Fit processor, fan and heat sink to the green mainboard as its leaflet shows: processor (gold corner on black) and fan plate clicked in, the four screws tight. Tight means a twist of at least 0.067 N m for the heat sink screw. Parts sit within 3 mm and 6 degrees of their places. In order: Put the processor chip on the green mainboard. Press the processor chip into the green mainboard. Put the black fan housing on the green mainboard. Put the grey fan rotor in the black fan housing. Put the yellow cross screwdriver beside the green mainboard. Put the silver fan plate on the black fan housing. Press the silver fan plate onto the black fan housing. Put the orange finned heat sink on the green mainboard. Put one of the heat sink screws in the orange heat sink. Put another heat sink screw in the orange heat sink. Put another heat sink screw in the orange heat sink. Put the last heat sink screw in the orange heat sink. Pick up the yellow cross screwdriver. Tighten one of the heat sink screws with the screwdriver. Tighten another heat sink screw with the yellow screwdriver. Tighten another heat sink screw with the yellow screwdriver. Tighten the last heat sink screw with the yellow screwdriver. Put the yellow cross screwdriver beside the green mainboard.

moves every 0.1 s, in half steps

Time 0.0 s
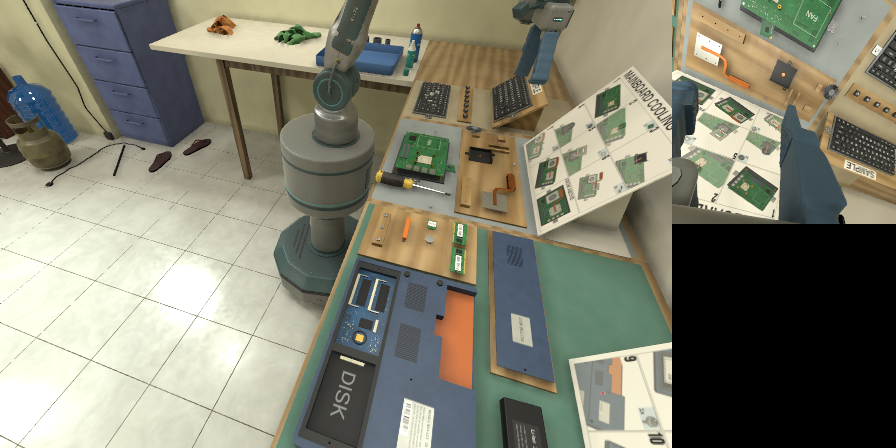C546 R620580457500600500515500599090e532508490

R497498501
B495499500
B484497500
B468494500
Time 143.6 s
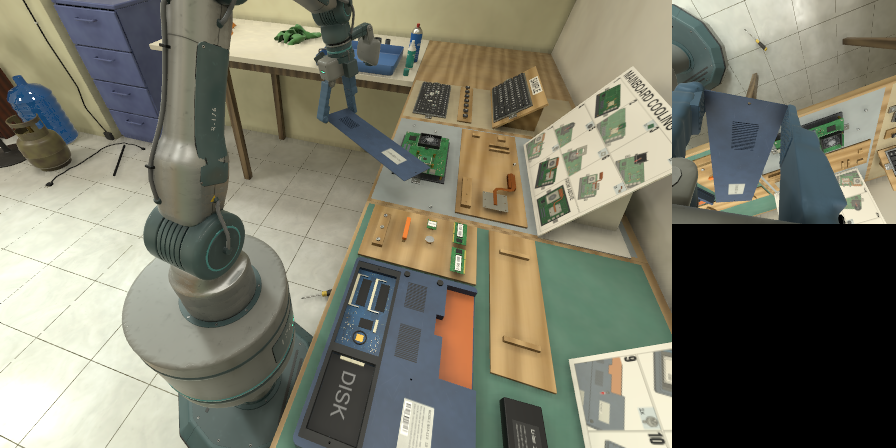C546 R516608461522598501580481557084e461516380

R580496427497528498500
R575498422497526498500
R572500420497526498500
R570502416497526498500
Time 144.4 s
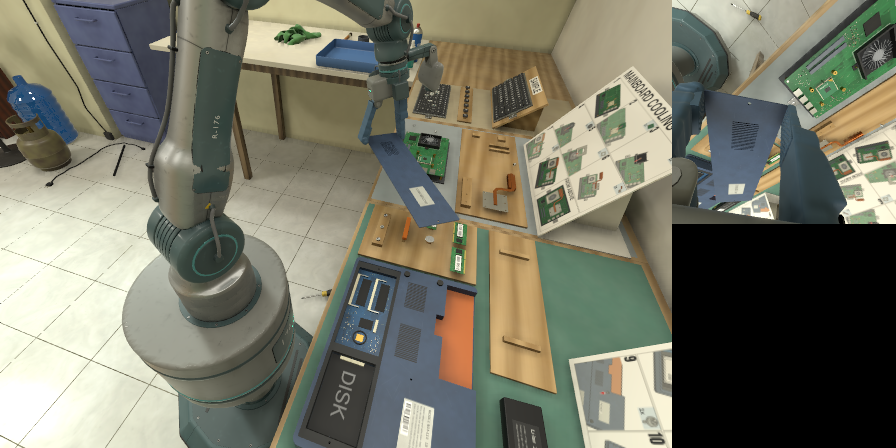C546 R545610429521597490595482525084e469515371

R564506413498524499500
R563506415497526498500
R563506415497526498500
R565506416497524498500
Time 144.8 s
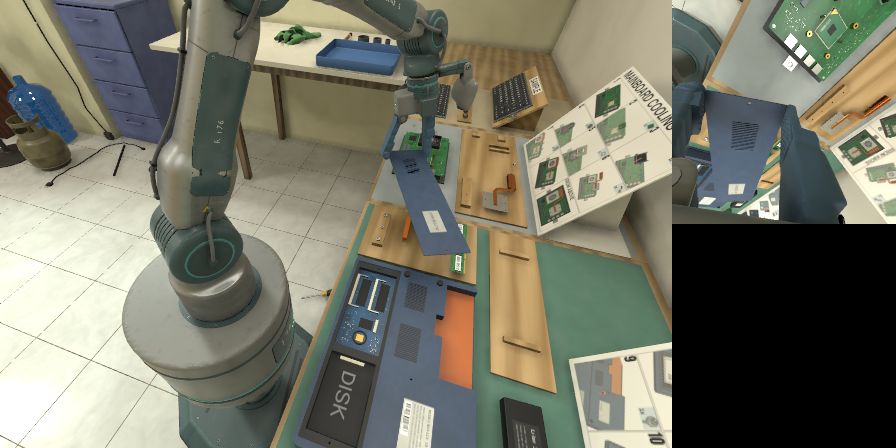C546 R558612412519597486598482508084e475516367

R568508415498522499500
R569512418498522499500
R569514420498522499500
R569516425497520498500
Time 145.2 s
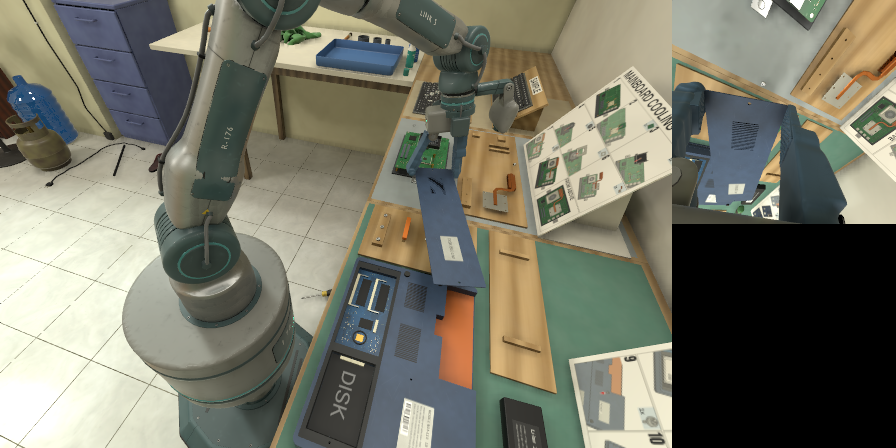C546 R572615395516597483598482493084e483518365

R570518430498516499500
R570522435498514499500
R571524438498514499500
R570524442498512499500
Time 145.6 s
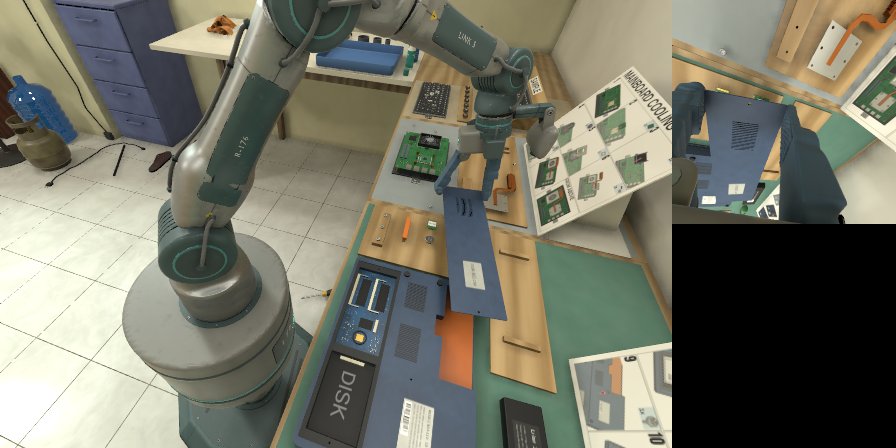C546 R587619382514597480597482482084e494524363

R574526444498510499500
R574528447499510497500
R573530446499510497500
R569528448499508497500
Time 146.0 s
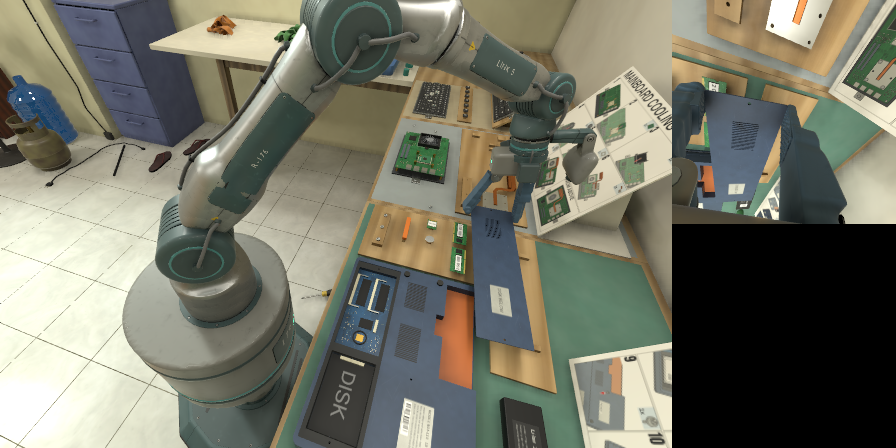C546 R602626371513597479595482475084e507532361

R564524452498508499500
R551518463498506499500
R534512474498504499500
R515504486499502497500
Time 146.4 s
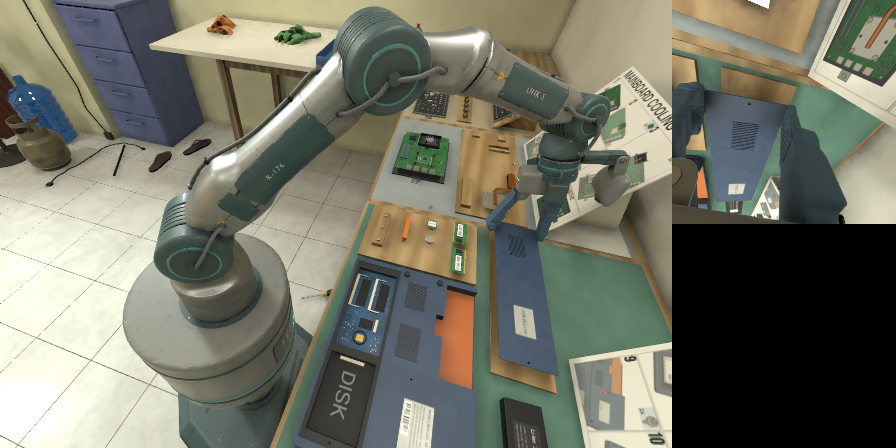C546 R613630364512597478594482471084e516541359

hold
hold
hold
hold
hold
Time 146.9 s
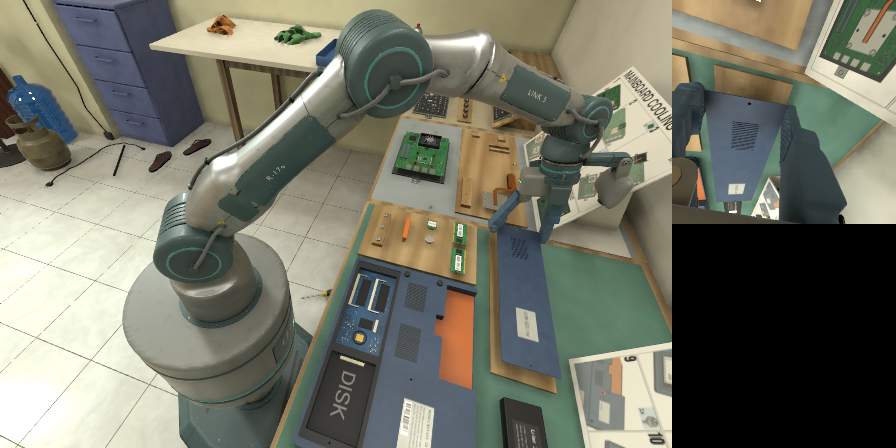C546 R614630363513597478594481470084e516541358

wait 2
R498506499
R500516500
R499524502
R499520502
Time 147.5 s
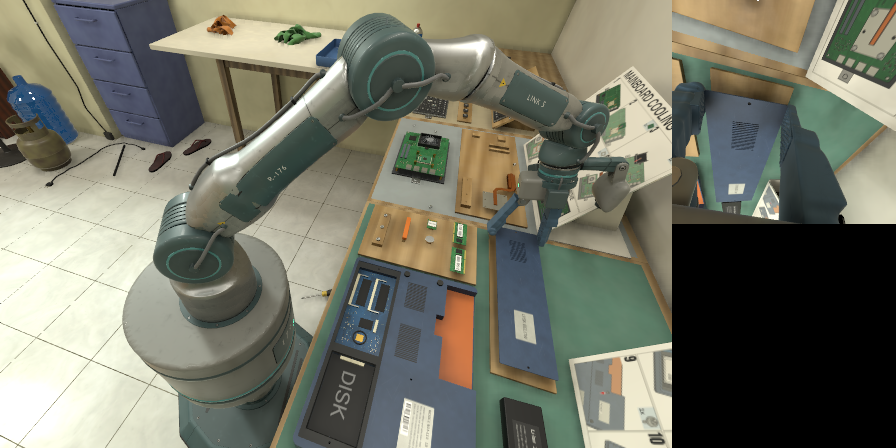C546 R614634364513597478594481470084e517542359

R499514502
R498510499
R498508499
R497506498
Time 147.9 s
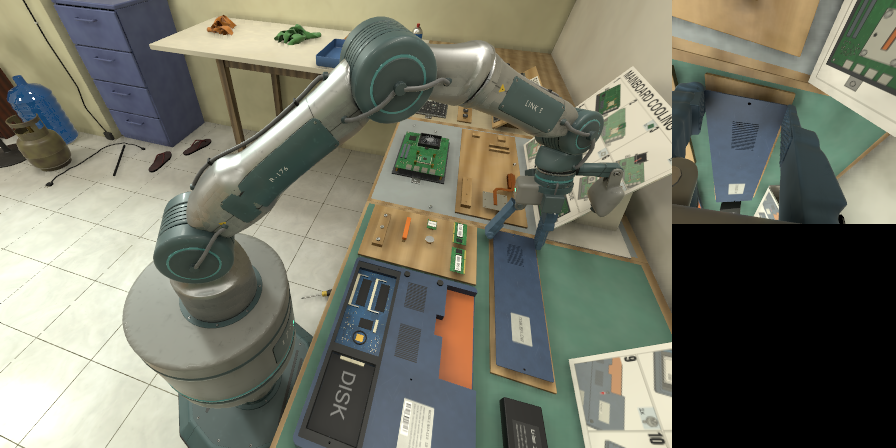C546 R614637364513597478594481470084e518543359

hold
hold
hold
R498498499502500501510
hold
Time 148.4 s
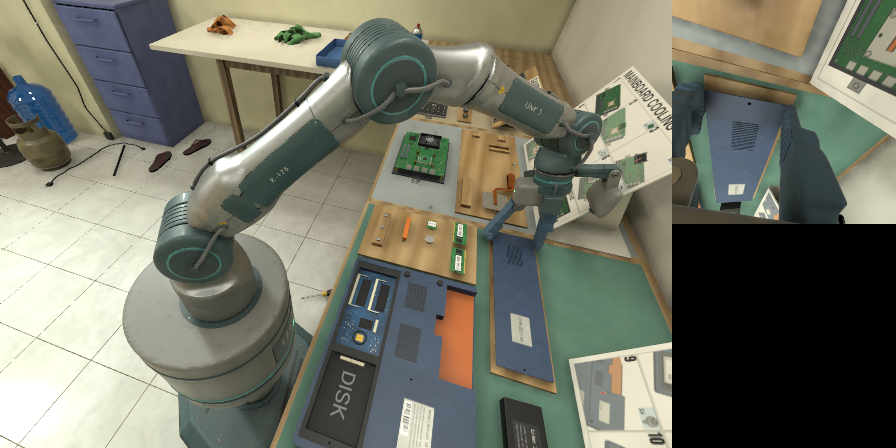C546 R614637364512597478594482471084e518543359

hold
R498496499501500498500
hold
hold
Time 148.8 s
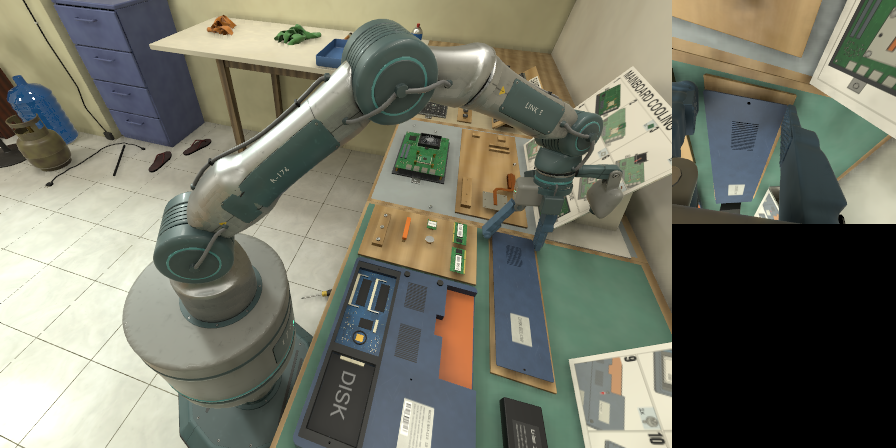C546 R614637364512597478594482470090e518543359

hold
R499496497
R501496498
R501496498
hold
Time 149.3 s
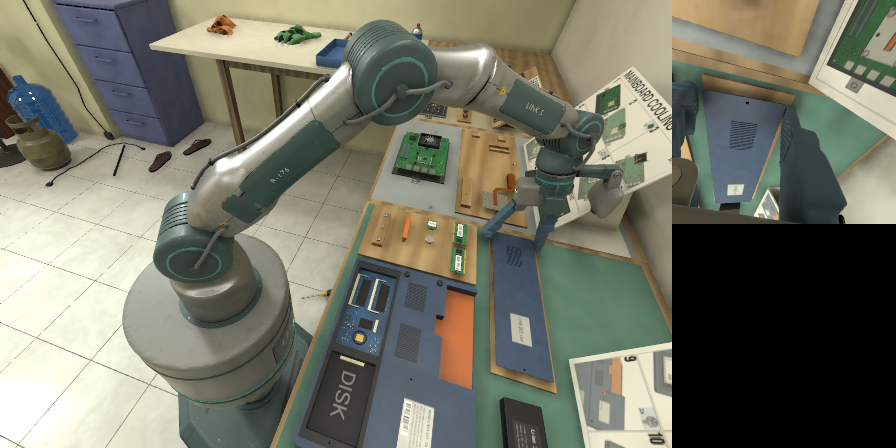C546 R614637364512597478594482470090e518544359

hold
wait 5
R496498491507500497500
R491500483513500494500
R489500475519498493500
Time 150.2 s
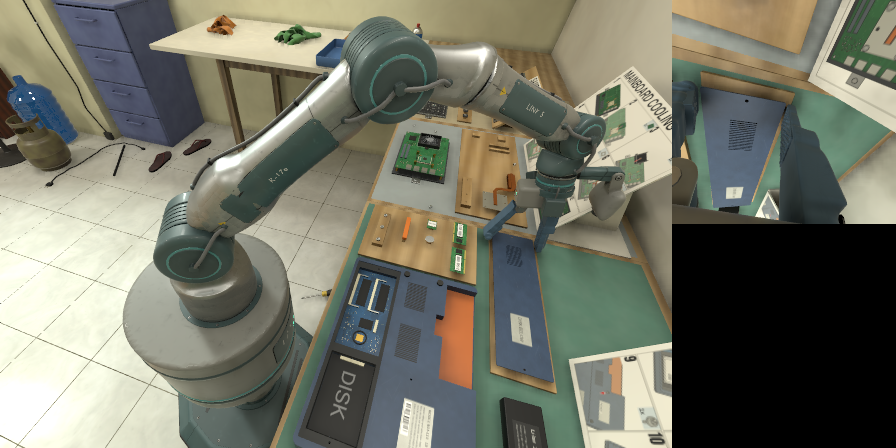C546 R614637362514597482593481470090e517542357

R490502478519498493500
R493502484513500494500
R492502490509500496500
R492500498
